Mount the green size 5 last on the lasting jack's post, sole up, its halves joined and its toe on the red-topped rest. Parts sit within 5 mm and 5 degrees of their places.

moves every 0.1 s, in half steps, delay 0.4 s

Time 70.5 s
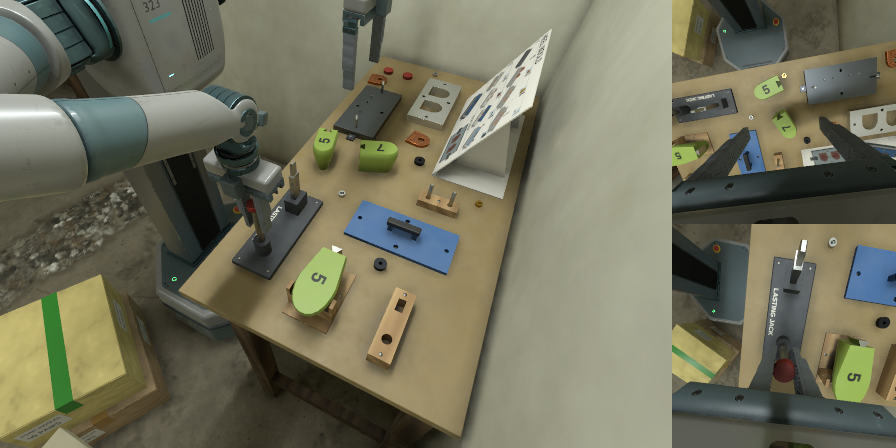C551 R464646363503600504590499457027e417544298 L516605444500600500546500589128e540556523

hold
hold
R497506501500500500525
hold
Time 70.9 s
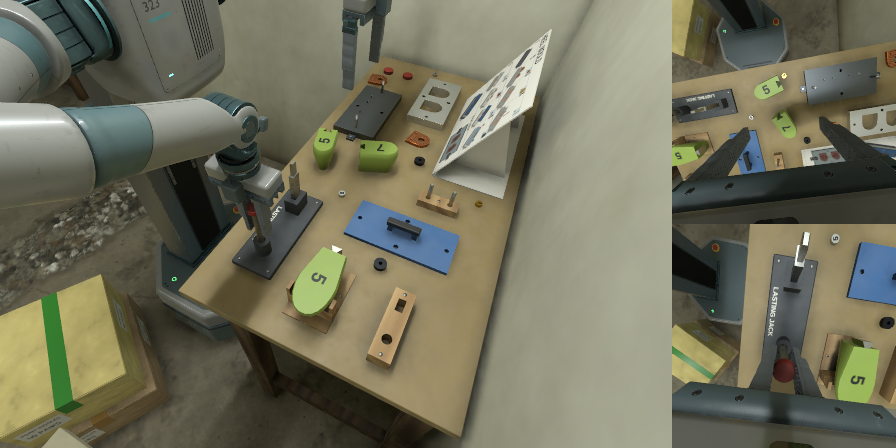C551 R464648363503600503590499457027e418545298 L516605444500600500546500589128e540556523

hold
hold
hold
hold
hold
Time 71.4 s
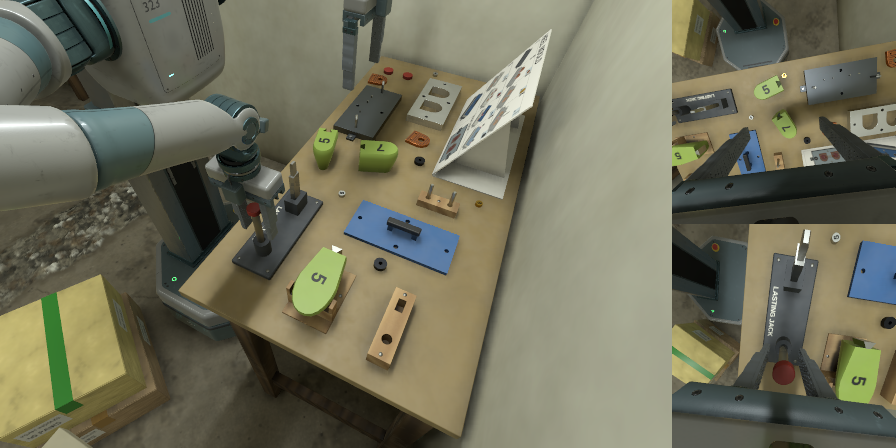C551 R464649363502600503590499457052e418546297 L516606444500600500546500589128e540556523

hold
hold
hold
R501474503 L493506501500508500500
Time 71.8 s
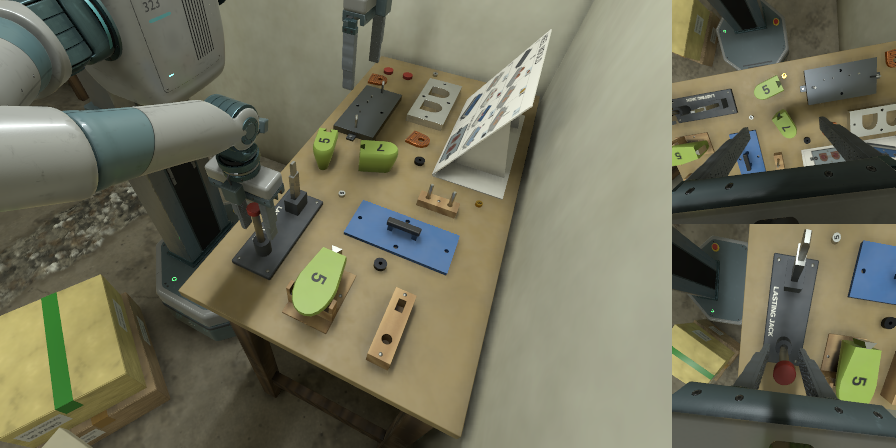C551 R463649363503600503590499457052e418546297 L516605444500600500546500589128e540556523

R502450505 L487516501500516500493
R504426506 L480528500500528500500
R501416503e479446508 L476538500500538500495
R500408500 L472544499500544500500
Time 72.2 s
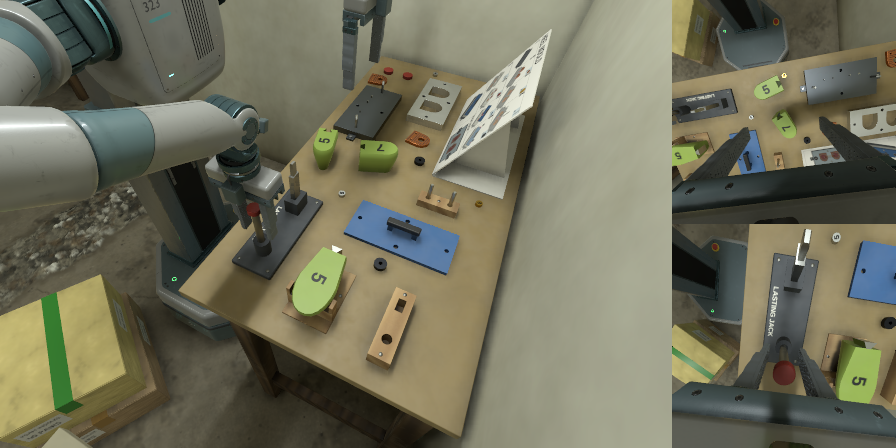C551 R463649363503600503590499457052e418545298 L516606444500600500546500589128e540556523

R496406494 L470548498500546500496
R486410477 L470548498500548500500e504532486
R474416454499500502500 L470548498500548500495e504530491
R464426428497500503500 L470548498500548500500
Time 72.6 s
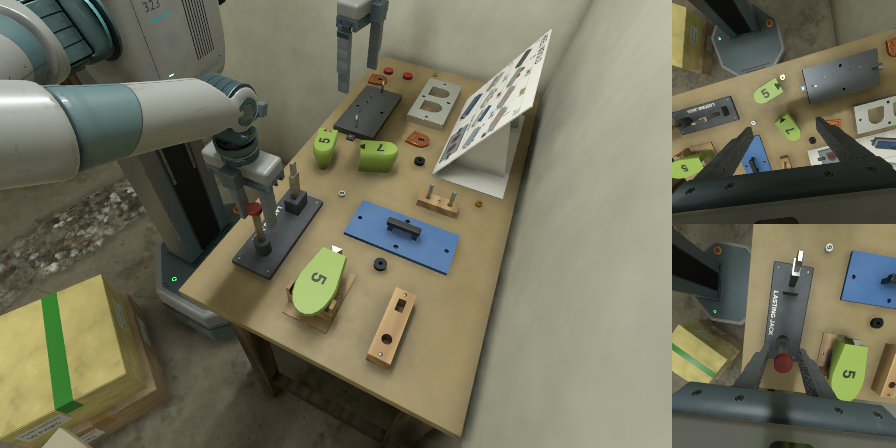C551 R464637364503600503590499457052e415537298 L513610444500600500560500580116e541560522

R456436411 L470548498500548500495
R452446405496500505500e391510481 L470548498498548499500
R454452409e399512487 L470548498498548499495
R463460425496500505500e423512491 L470548498500548500500
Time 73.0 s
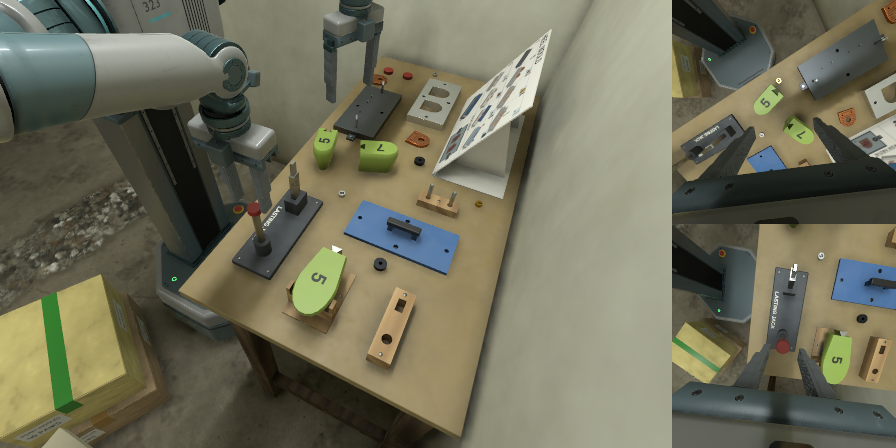C551 R462623359503600503590499457052e402532297 L509619443500600500579500561107e541565520

R472470444e448512495 L472548499500546500495
R484482467 L472548499500546500500
L472548499500548500496
L470548500500548500500
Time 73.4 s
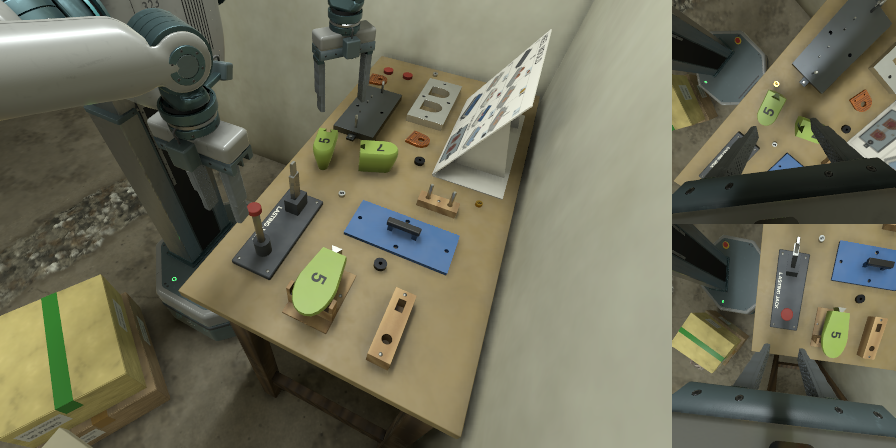C551 R455614344501600502590500457052e384534294 L504627443500600500593500537097e542571518

L470548498500548500497
L474546500500542500500
L478546499500536500500
L485546500500524500500
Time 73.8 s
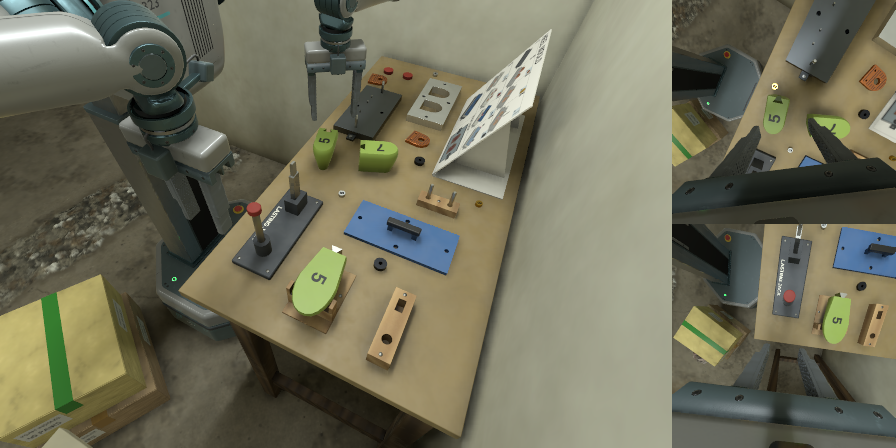C551 R452611338500600501590500457052e380535294 L500635442500600500599500511088e542577515

L491546501497514501500
L495534502
L497518503500502500500
hold
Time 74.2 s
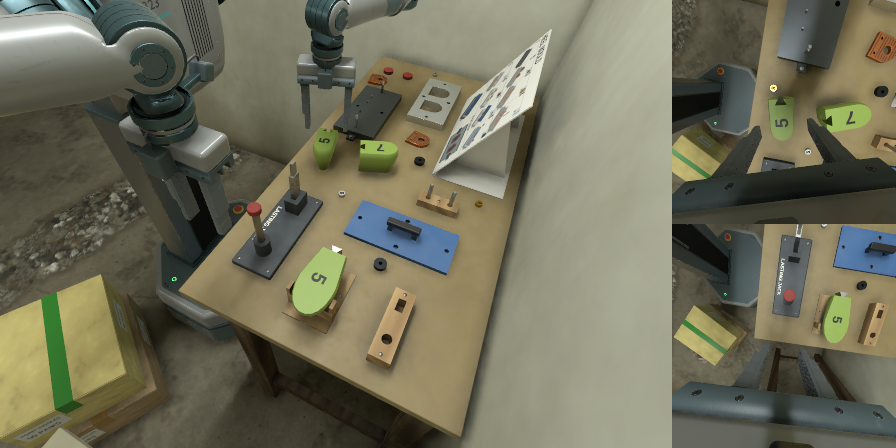C551 R452611338500600501590500457052e380535294 L496643442500600500599500487085e541583512

hold
hold
hold
hold
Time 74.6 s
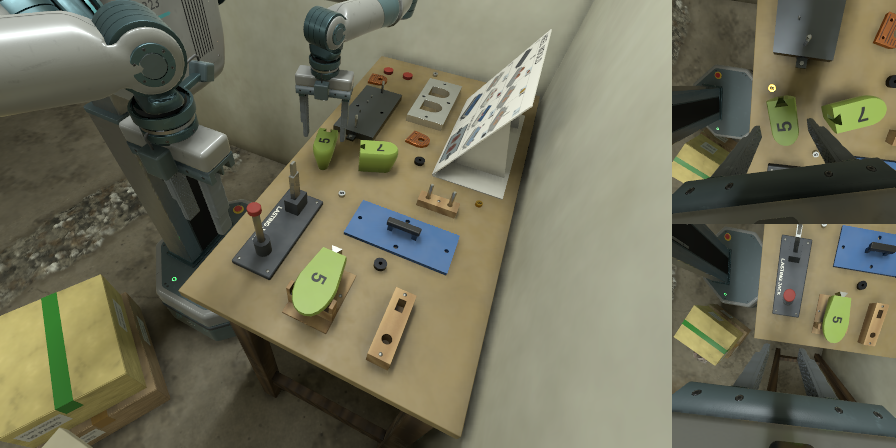C551 R452611338500600501590500457052e380535294 L495648442500600500598500482085e541587512

hold
R500498504 L500500504
hold
L500500504
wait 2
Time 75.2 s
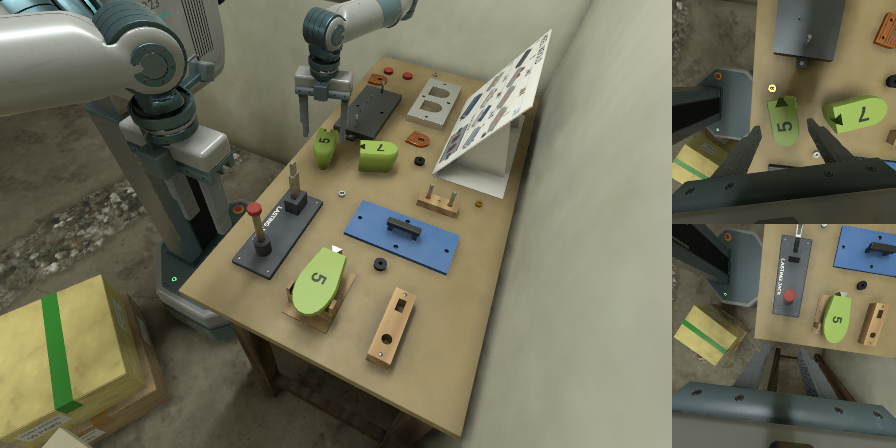C551 R452611338500600501590500457052e380535294 L495648442500600500598500482085e541587512

hold
L499518502
L499538502
L501558503498502499500
L501564503
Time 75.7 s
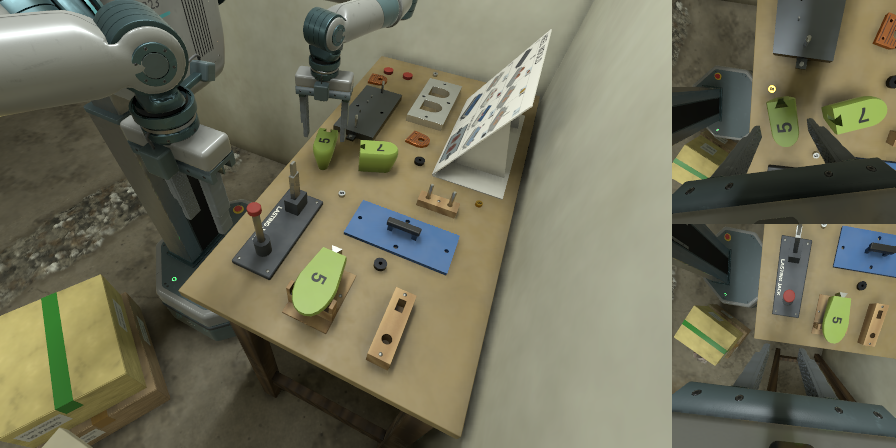C551 R452611338500600501590500457052e380535294 L495649442500600500598500482085e541587513

L499560502
L499548502
L499528502
L499512502
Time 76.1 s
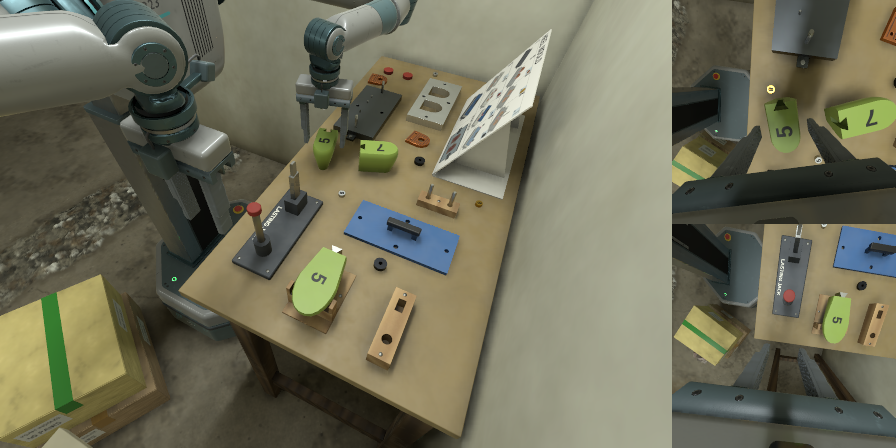C551 R452611338500600501590500457052e380535294 L495656442500600500598500482085e540592514

hold
L499500502500500500460
L499498502500500500460
L499498502500500500460
